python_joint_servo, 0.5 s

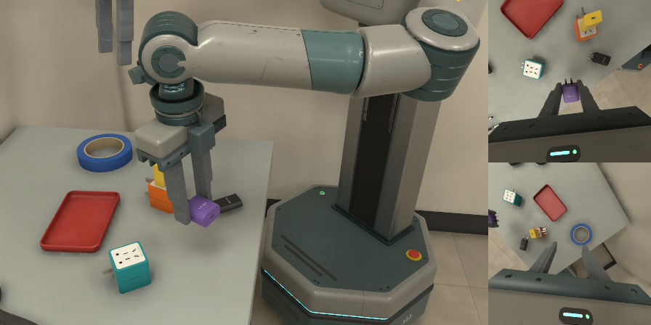R joints 94 18 -81 83 -95 97 -116, 695 -50 247, 14 0 -99, 1 -100 0, 64. L joints 78 29 -72 66 -101 99 -41, 735 256 107, -8 -3 -100, -96 -25 8, 39. Torso joints 692. Camera 1036 767 588, -51 -65 -56, -79 61 0
right.servo_j([1.646, 0.311, -1.416, 1.452, -1.655, 1.691, -2.020])
right.gripper.move(0.064)
left.servo_j([1.364, 0.513, -1.253, 1.150, -1.762, 1.733, -0.714])
left.gripper.move(0.039)
torso.move(0.692)

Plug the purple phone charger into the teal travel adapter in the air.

right.servo_j([1.644, 0.264, -1.509, 1.853, -2.004, 1.619, -1.619])
left.servo_j([1.389, 0.507, -1.253, 1.220, -1.682, 1.809, -0.218])
left.gripper.move(0.029)
torso.move(0.693)
